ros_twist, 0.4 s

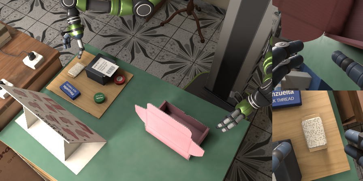R 631 -543 940, 38 -1 -92, -3 -100 0, 77, tips 0 -48 146, 12 46 147, -12 46 146. L 504 226 956, 90 -24 -36, -43 -31 -85, 40, tips 0 29 145, 12 -28 147, -12 -28 147. Base. Camera 1077 355 1989, -38 -40 -83, -68 73 -4

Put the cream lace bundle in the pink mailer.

right_twist: {linear: {x: 0.013, y: 0.010, z: -0.003}, angular: {x: -0.01, y: 0.02, z: 0.00}}
right_gripper: {position: 0.078}
right_thumb: {thumb_x: 0.000, thumb_y: 0.000, thumb_z: 0.000}
right_index: {index_x: 0.000, index_y: 0.000, index_z: 0.000}
right_middle: {middle_x: 0.000, middle_y: 0.000, middle_z: 0.000}
left_twist: {linear: {x: 0.013, y: 0.010, z: -0.010}, angular: {x: -0.01, y: 0.02, z: 0.00}}
left_gripper: {position: 0.040}
left_thumb: {thumb_x: 0.000, thumb_y: 0.000, thumb_z: 0.000}
left_index: {index_x: 0.000, index_y: 0.000, index_z: 0.000}
left_middle: {middle_x: 0.000, middle_y: 0.000, middle_z: 0.000}
cmd_vel: {linear: {x: 0.005, y: 0.003}, angular: {z: 0.002}}
